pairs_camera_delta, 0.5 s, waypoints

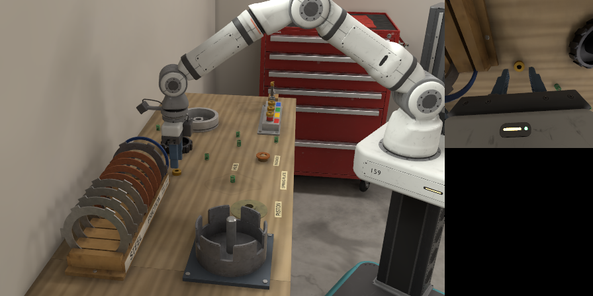R -124 31 1348, 0 90 44, 14 -44 89, 39. Base. Camera 666, 0 -90 -44

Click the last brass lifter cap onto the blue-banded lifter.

position x=-1 y=+27 z=+15 rotation rx=-0.1 ry=-0.1 rz=+0.3
